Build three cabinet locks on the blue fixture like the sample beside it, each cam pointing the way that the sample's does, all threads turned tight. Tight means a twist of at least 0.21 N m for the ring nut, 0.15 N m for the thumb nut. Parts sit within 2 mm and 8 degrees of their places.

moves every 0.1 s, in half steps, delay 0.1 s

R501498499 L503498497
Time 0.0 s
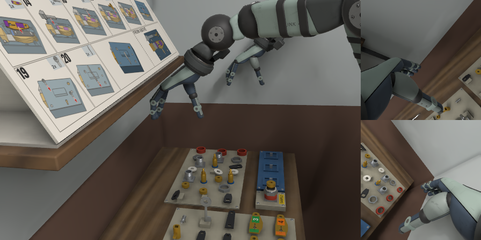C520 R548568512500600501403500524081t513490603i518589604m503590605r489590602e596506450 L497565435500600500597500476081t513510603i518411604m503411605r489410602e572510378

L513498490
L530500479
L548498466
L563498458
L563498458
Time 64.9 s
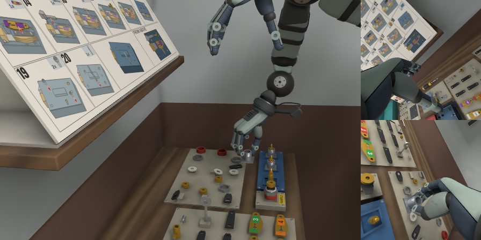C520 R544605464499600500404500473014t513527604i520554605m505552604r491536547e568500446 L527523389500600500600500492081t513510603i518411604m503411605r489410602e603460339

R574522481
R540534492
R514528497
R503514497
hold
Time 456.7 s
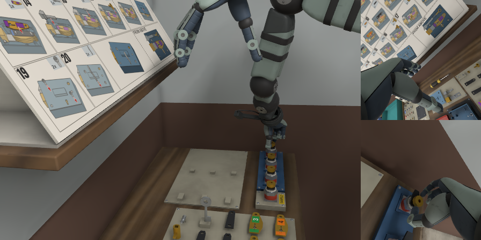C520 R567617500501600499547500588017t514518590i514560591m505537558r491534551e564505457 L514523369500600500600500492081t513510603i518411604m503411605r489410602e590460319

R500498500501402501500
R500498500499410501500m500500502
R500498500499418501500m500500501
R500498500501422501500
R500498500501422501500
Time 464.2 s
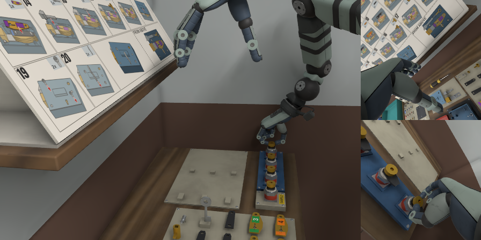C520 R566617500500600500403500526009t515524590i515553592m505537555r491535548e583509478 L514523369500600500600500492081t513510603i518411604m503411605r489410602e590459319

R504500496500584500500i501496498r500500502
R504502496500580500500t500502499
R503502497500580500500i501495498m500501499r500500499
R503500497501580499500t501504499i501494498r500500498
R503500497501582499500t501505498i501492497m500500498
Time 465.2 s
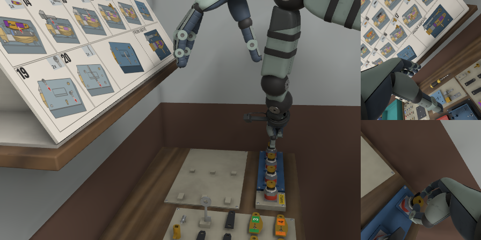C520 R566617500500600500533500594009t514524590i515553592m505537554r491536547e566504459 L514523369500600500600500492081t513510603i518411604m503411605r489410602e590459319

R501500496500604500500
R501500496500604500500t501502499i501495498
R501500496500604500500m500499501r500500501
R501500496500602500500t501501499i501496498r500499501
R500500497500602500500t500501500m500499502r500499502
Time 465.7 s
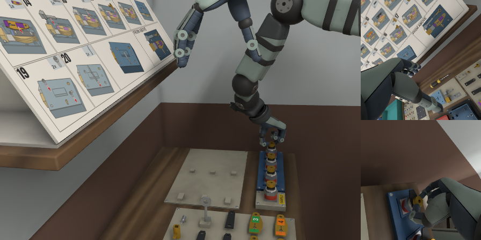C520 R566617499500600500597500525009t515524590i515553592m505538553r491536548e567512464 L514523369500600500600500492081t513510603i518411604m503411605r489410602e590459319

R500500497500602500500m500500502
R500498497500576500500t500501500i500498500m500500501
R501498499500538500500t500500499i499500500m500500499r500501499
R503498497499484501500i500501500
R504500496499432501500t500499500
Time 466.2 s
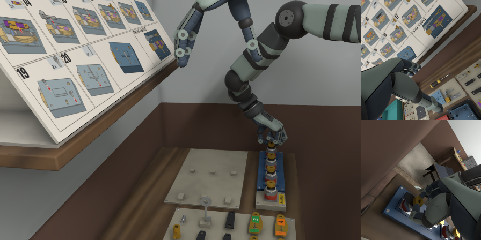C520 R566617499500600500592500461009t514524590i515553592m505537555r491535549e572521472 L514523369500600500600500492081t513510603i518411604m503411605r489410602e590459319

R503498497500404500500t500498500i500501500
R504498499500396500500t500497501i500502500e472456455
R503498500500396500500t499494501i499506499m500500501r500499501
R503496500501396501500t499495500i499506499m500500504r500499503
R504496501501396501500t499498500i499504500m500500505r500499504
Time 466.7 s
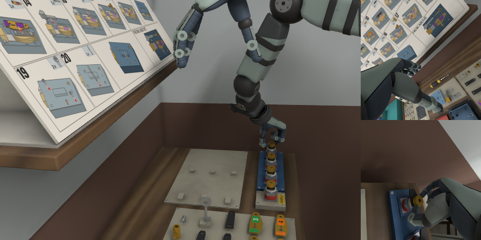C520 R566618499501600500587500550016t514519591i514558592m505537554r491536548e566511462 L514523369500600500600500492081t513510603i518411604m503411605r489410602e590459319

R504498501500398500500i500501500m500500505r500499505
R501498501500398500500t500502500m500500505r500499504
R500498500499398501500t500501500r500499503
R500498500499402501500
R500498500500408503500r500500501
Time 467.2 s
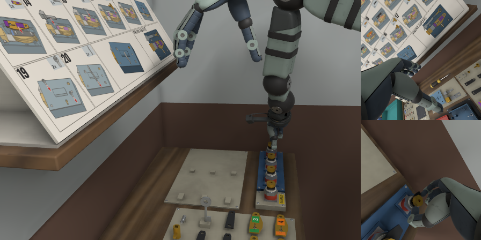C520 R567617500501600499509501600018t514519591i514560591m505537562r491534554e565504458 L514523369500600500600500492081t513510603i518411604m503411605r489410602e590459319

R500498500501412501500
R500498500501418501500
R500498500500422500500
R499498501499420501500
R497498500499414501500
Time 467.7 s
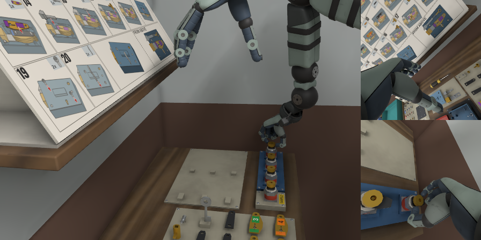C520 R566617500501600500435501576017t514519591i514560591m505537562r491534555e575502468 L514523369500600500600500492081t513510603i518411604m503411605r489410602e590459319

R499498499499410501500t500502500i500498500
R499498499499404501500t501505500i500495500
R500498497500410503500
R501496496500446503500i501495500
hold
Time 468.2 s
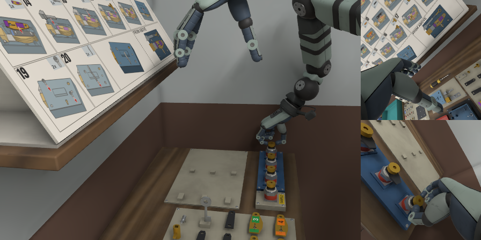C520 R566617500500600500400500506011t514523591i514556591m505537562r491534555e583510479 L514523369500600500600500492081t513510603i518411604m503411605r489410602e590459319

Rt500501500i500499500
Rt500501498i501496498
Rt501508496i502490495m500500498r500500498
Rt501514493i503484491m500500497
Rr500500498
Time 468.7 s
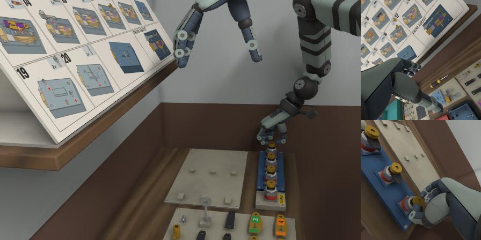C520 R566617500500600500400500504009t515524590i515553591m505537561r491534554e584511479 L514523369500600500600500492081t513510603i518411604m503411605r489410602e590459319

R501500499500526500500t502515493i502485492m500500497r500500498
R501500499501568499500t503514494i502486493r500500498
R503500497501590499500t503513495i500487494m500500497r500500498
R503500494500588500500t504511496i497488494r500500498
R503502494500584500500t505509497i495490495m500500497r500500498
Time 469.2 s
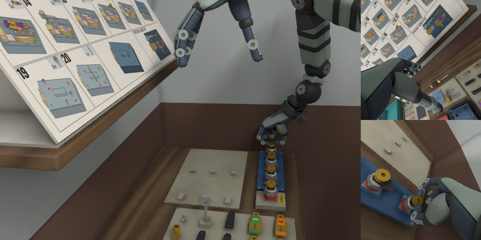C520 R566617500500600500414500551007t512525590i519553592m505537557r491534551e581507476 L514523369500600500600500492081t513510603i518411604m503411605r489410602e590459319

R503502497501580499500t505507497i500491495r500501498
R503502497501580499500t504506498i500493497m500500498r500501498
R501502496501582499500t504504499i500494498m500501498r500501498
R501500496503586500500t503503499i500495498r500501498
R501500496503592500500
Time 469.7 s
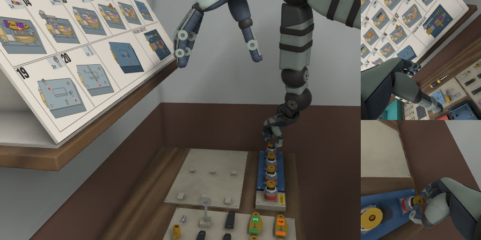C520 R566617500501600499473501596009t515524590i515553592m505537554r491535548e571502464 L514523369500600500600500492081t513510603i518411604m503411605r489410602e590459319

R501500496503598500500r500501499
R501500496503604500500
R500500497501606499500
R500500497500604500500
R500500497501606501500
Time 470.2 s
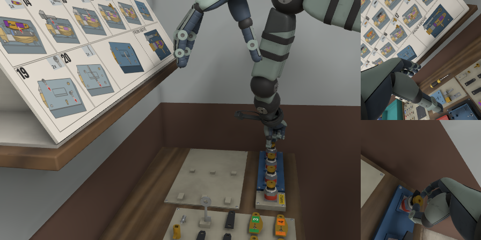C520 R566618500500600500561500580009t516524590i515553591m505538553r491536547e565506459 L514523369500600500600500492081t513510603i518411604m503411605r489410602e590459319

R500500497501606499500t501505499i501494498
R500500497501604499500
R500500497500606500500
R501500499500606500500
R501500499500592500500t501503499i501497499
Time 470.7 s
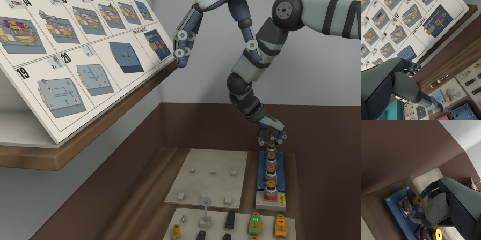C520 R566618499500600500600500495009t515524590i515553591m505538553r491536547e568516467 L514523369500600500600500492081t513510603i518411604m503411605r489410602e590459319

R503498497500556500500t500501500i500499500
R503498497500508500500t500499500i500501500
R504498499500454500500
R503498497500414500500t500499500i500501500
R503498497500398500500t500498500i500501500
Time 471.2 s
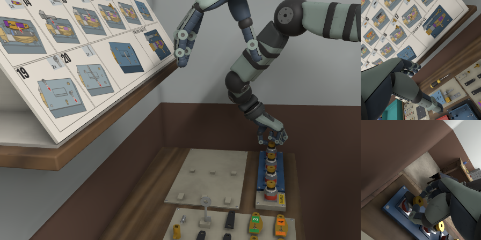C520 R566618499500600500597500477011t515523590i515554592m505538553r491536547e570519470 L514523369500600500600500492081t513510603i518411604m503411605r489410602e590459319

R504498499500396500500t499496500i499504500
R503498500501396501500t499494500i499505499e480460460
R503498500501396501500t499497500m500499503r500499502
R503498500500398500500i500502500m500500505r500499504
R501498501500398500500t500501500m500500505r500499504
